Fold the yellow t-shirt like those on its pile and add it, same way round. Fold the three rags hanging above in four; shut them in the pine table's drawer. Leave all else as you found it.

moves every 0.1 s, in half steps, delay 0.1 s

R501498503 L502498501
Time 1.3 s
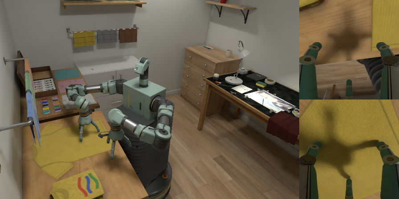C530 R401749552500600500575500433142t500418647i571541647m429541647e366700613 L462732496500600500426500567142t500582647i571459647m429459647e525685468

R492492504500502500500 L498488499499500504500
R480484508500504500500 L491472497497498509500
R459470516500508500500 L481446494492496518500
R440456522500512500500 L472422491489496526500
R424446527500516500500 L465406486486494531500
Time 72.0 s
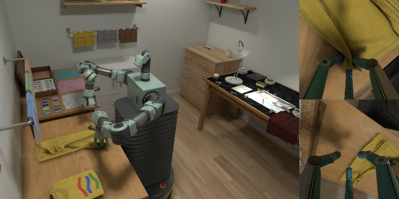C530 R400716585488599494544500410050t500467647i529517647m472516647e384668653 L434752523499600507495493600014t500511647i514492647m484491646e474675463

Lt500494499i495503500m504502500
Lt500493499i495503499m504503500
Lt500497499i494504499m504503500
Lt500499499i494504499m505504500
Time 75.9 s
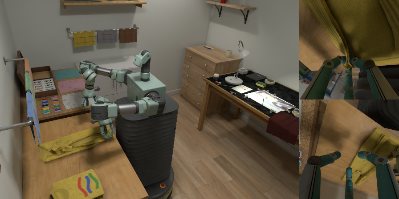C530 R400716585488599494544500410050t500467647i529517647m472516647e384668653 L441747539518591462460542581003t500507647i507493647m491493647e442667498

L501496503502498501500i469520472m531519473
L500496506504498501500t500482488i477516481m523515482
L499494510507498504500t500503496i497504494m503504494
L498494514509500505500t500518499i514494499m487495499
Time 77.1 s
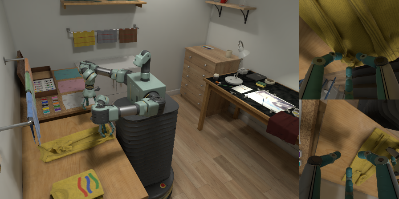C530 R400716585488599494544500410050t500467647i529517647m472516647e384668653 L437746548510597479457523587038t500527646i523487646m477486646e444670494

L486492529516500508500
L487484527512498508500i501500500
L483466513508492515500
L482448496501484521500
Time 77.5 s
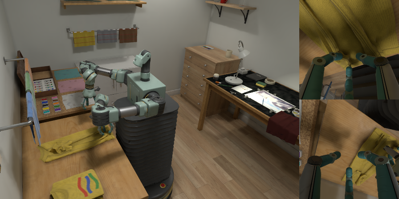C530 R400716585488599494544500410050t500467647i529517647m472516647e384668653 L434744552506599486455515588039t500528647i524486646m476486646e444671493

L482440477498478525500
L486440466497478522500
L488446458497480522500
L490450455498482520500
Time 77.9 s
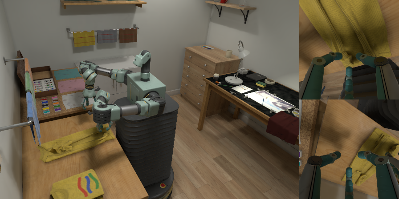C530 R400716585488599494544500410050t500467647i529517647m472516647e384668653 L431735548495599485444509582040t500528647i524486646m476486646e448664489

L492452449499482523500
L493456445499482523500
L492456442501484523500
L492458441503484524500
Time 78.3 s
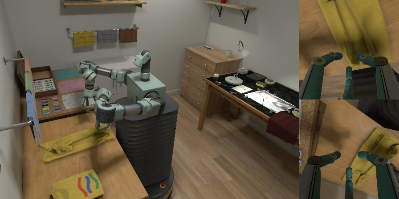C530 R400716585488599494544500410050t500467647i529517647m472516647e384668653 L429728540484597484435502576040t500528647i524486646m476486646e455659482

L491462444503484524500
L489468450503482524500
L490472455503484522500
L489474456505482523500
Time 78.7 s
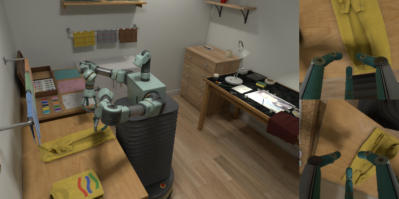C530 R400716585488599494544500410050t500467647i529517647m472516647e384668653 L427723531473595484429492570040t500528647i524486646m476486646e463656475

L490472459504480527500
L492472461501478528500
L494478473499482523500
hold
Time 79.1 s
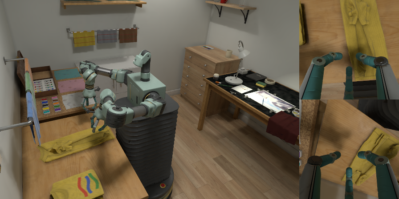C530 R400716585488599494544500410050t500467647i529517647m472516647e384668653 L425719525462591482424481562040t500528647i524486646m476486646e469656470

hold
hold
hold
hold
B496500500
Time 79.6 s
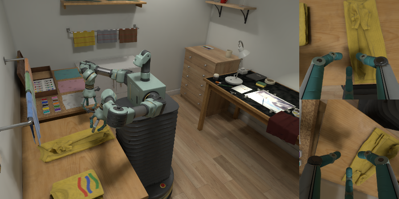C530 R400716585488599494544500410050t500467647i529517647m472516647e384668653 L424718524461590481423479560040t500528647i524486646m476486646e469655470

B483500500
B468500501
B460500501
B463500501
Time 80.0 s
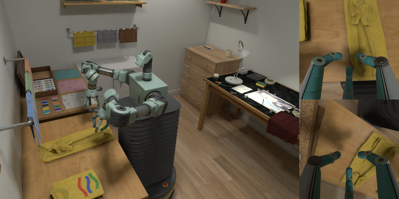C530 R409716589488599494544500410050t500467647i529517647m472516647e393667658 L434718529461590481423479560040t500528647i524486646m476486646e479655475

B476500500
hold
hold
hold
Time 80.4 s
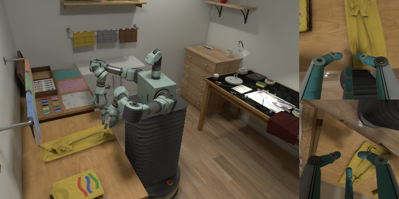C530 R415716592487599494544500410050t500467647i529517647m472516647e399668660 L440718532460590480423479560040t500528647i524486646m476486646e485656478

hold
hold
hold
L506496502
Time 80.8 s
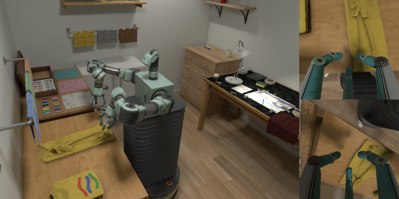C530 R415716592487599494544500410050t500467647i529517647m472516647e398668660 L440718532460590480423479560040t500528647i524486646m476486646e484655478

hold
hold
hold
hold
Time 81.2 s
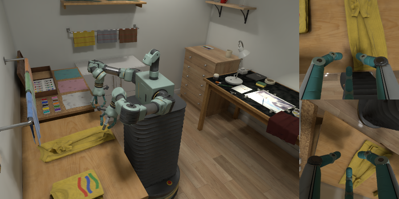C530 R415716592488599494544500410050t500467647i529517647m472516647e398668660 L439719532461590481423479560040t500528647i524486646m476486646e484655478

hold
R497500484500496500500t500492500i507504500m493504500 L506494494499502502500t500509500i507496500m492495500
R488502465500494500500t500483500i514508500m486508500 L508490484t500517500i515491500m485491500
R477508436503488499500t500477500i520511500m480512500 L513484468499506504500t500523500i521488500m479488500
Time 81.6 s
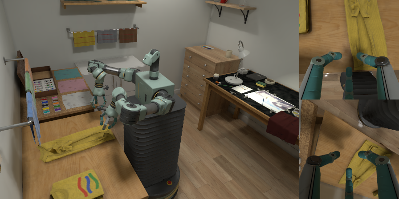C530 R414716590488599494546500411064t500459647i535520647m466520647e398668659 L440718531460590481423479561055t500537647i530483647m470482647e486655477

R469510414503484499500t500474500i523513500m477513500 L519478456498508506500t500525500i523487500m477487500
R465514400504478499500t500475500i524514500m476514500 L524472447499508508500t500523500i524486500m476486500
R465516394504476499500t500478500i521512499m479512499 L525470443499510510500t500526500i524486500m476486500
R464520393504476499500 L527466444499510510500t500519500i519489499m481489499
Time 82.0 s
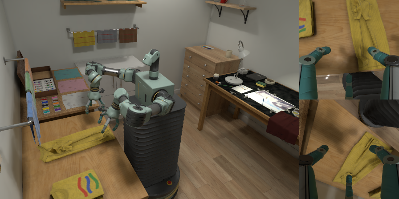C530 R409718576489599495554502416130t500427647i563537648m437536647e397668646 L442714524456588482427477564122t500568647i560466648m440465648e496655471

R464524393503474499500 L528466442497512509500t500511500
R463528395503474499500t500497500 L528462440497512509500t500506499
R462532397503472499500t500499500 L529460436497512509500t500505499
R461538401503470497500 L535454432498514512500t500502499
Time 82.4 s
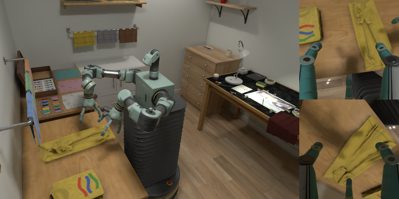C530 R403723559491600496566503425142t500420647i569540647m431540646e398669631 L446709514450585484432474569142t500582646i571459646m429459646e512656464

R462544403503468497500 L539450426499516515500
R463550408503468497500 L542446423501518515500t500499500
R466558411503468497500 L543444421501520517500
R468568418503468497500 L543440421503522518500
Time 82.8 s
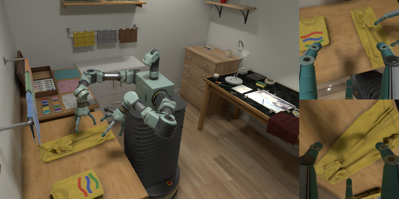C530 R397731544495600497578503437142t500420647i569540647m431540646e401672616 L452701502443581489442469575142t500582646i571459646m429459646e535660459

R469574427504468495500 L543438421502522520500
R474568443503472497500 L535444432503520518500
R482558460501478496500 L528454446501516515500
R490536480501486498500 L519468468
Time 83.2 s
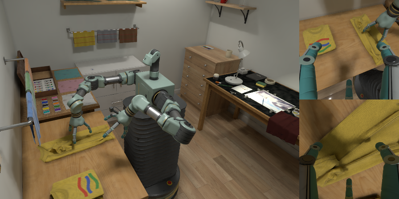C530 R393742533498600499587502450142t500420647i569540647m431540646e406679604 L458693490434575497454462580142t500582646i571459646m429459646e555668459

hold
hold
R501500503
hold
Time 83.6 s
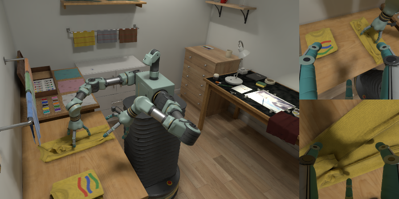C530 R392745532498600499588501453142t500420647i569540647m431540646e407680602 L459691488433574499456461581142t500582646i571459646m429459646e558669460

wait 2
L501498503
R501496504 L501498504
L498498506
hold
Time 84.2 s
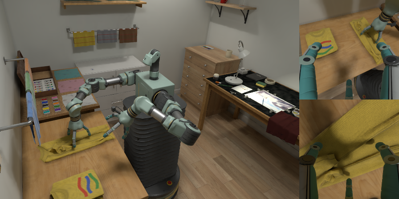C530 R392745532498600499588501453142t500420647i569540647m431540646e407680602 L459691488433574499456461581142t500582646i571459646m429459646e558669460

hold
hold
R501498504
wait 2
R501506503
R499522502
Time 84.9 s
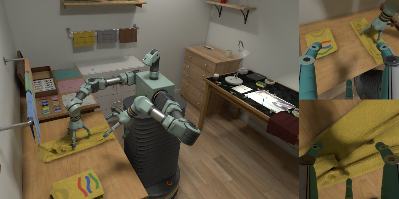C530 R392745532498600499588501453142t500420647i569540647m431540646e407680602 L458691488433574499456461581142t500582646i571459646m429459646e558669460

R499530502
R499526502
hold
R501506503
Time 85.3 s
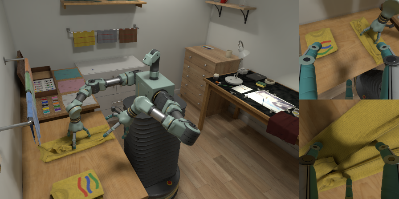C530 R391749532498600499588501453142t500420647i569540647m431540646e407683602 L458691488433574499456461581142t500582646i571459646m429459646e558669460

hold
R501504503
hold
R501504503
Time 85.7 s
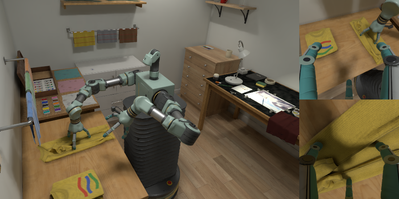C530 R391750532498600499588501453142t500420647i569540647m431540646e407684602 L458691488433574499456461581142t500582646i571459646m429459646e558669460

hold
R501502503
R501502503
R501502503
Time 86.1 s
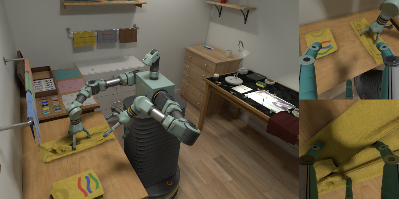C530 R391751532498600499588501453142t500420647i569540647m431540646e407684602 L458691488433574499456461581142t500582646i571459646m429459646e558669460

hold
hold
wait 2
R501500504500494500500
R500502506500490500500
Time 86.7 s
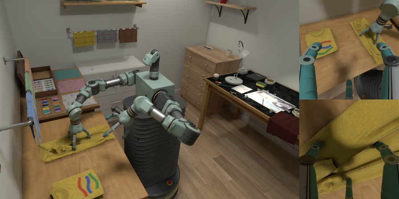C530 R391751532498600499588501453142t500420647i569540647m431540646e407685601 L458691488433574499456461581142t500582646i571459646m429459646e558669460

R500502506500482500500
R499502508500476500500
R499502508500470500500
R499502510500468500500t500500499
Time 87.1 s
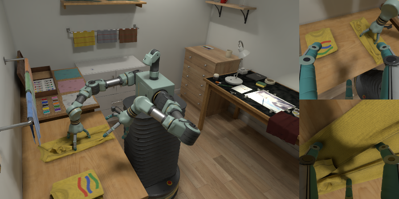C530 R391752532498600499592501462142t500420647i569540647m431539646e407684602 L458691488433574499456461581142t500582646i571459646m429459646e558669460

R499500510500468500500m500501501 L501498503
R497500509500468500500
R497500509498466499500i501499500m501501501
R497500508500468500500
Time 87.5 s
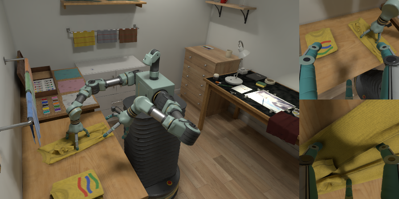C530 R391752533498600499598501478142t500420646i569540646m429540647e406684603 L458691488433574499456461581142t500582646i571459646m429459646e558669460

R499500508500472500500m502500500
R500502506499478502500m502500500
R500502506
R501502504500492500500t500500501m502501501
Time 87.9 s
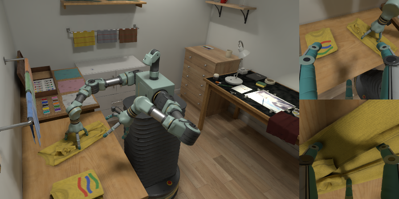C530 R390752534498600498600501492142t500420646i570540646m430540646e406683604 L458691488433574499456461581142t500582646i571459646m429459646e558669460

R501500504500496500500
hold
Rm502500500
hold
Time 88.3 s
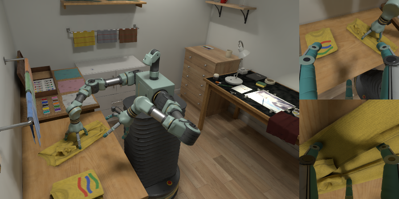C530 R390752534498600498600501495142t500420647i570540646m431540647e406683604 L458691488433574499456461581142t500582646i571459646m429459646e558669460

Rm502500500
Ri500498501
R501502504500494500500
R501502504500488500500i499498501
R500504506500480500500
R500504506500472500500
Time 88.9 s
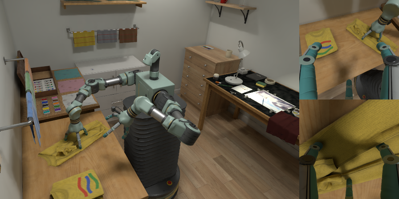C530 R390752534499600498600501499142t500420647i570540647m431540647e406683604 L458691488433574499456461581142t500582646i571459646m429459646e558669460

R499502508500466500500t500500499i499499500
R499502508500462500500
R497502508500460500500m501500500
R497502508500460500500
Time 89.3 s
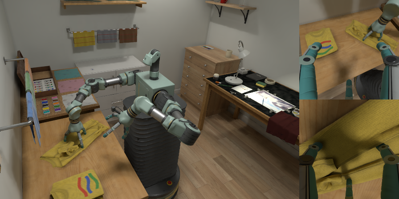C530 R390752535499600498598501518142t500420646i569540647m431540646e405683605 L458691488433574499456461581142t500582646i571459646m429459646e558669460

R497502508500460500500
R499502508499462502500
R499502508499462502500t500500501m501501501
R499502508500462500500
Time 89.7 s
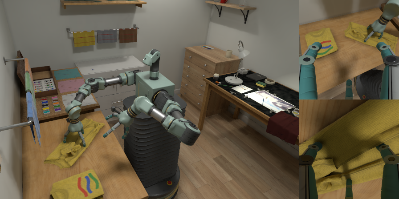C530 R390752536499600498593502537142t500420646i569540646m431540646e405682605 L458691488433574499456461581142t500582646i571459646m429459646e558669460

R497502509500460500500
R497504509500460500500
R497504509500460500500t500501500
R499502508500462500500
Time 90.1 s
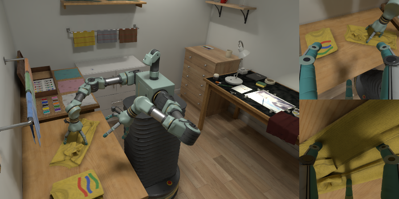C530 R389752536500600498583502556142t500420647i569540646m430540647e405681606 L458691488433574499456461581142t500582646i571459646m429459646e558669460

R499502508500462500500i500498501
R499504508500462500500
R499504508500460500500m503500500
R499502508500460500500
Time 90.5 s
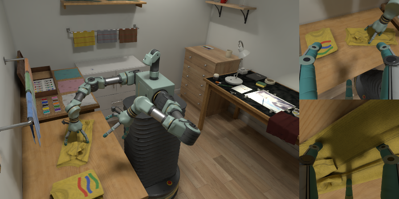C530 R389752537500600498570501571142t500420647i569540647m430540647e404681606 L458691488433574499456461581142t500582646i571459646m429459646e558669460

R497502508500460500500
R497502508500460500500
R497502508500466500500i499498500
R499504508500472500500m501501501
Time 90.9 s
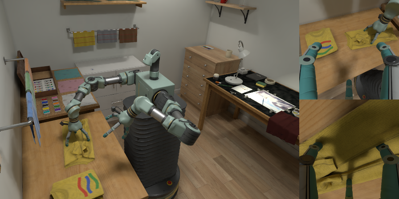C530 R388752538501600498554501584142t500420647i569540647m432540646e404680607 L458691488433574499456461581142t500582646i571459646m429459646e558669460

R500504506500480500500
Ri500499500m501501501
hold
hold
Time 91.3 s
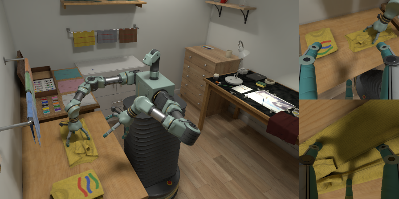C530 R388752538501600498547501588142t500420647i569540647m430540647e404680607 L458691488433574499456461581142t500582646i571459646m429459646e558669460

hold
hold
Ri501499500
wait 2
R503502503500494500500m502500500
R503502503500488500500
R503502503500478500500
R501504503500468500500i500500501
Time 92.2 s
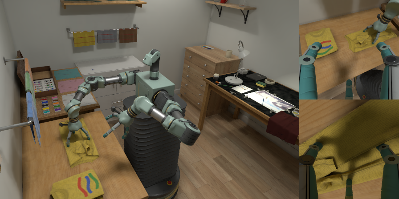C530 R388752538501600498544501590142t500420647i569540646m431540647e404679607 L458691488433574499456461581142t500582646i571459646m429459646e558669460

R502502501500462500500
R502502501500458500500
R504502499500458500500
R504504499500456500500i499498500
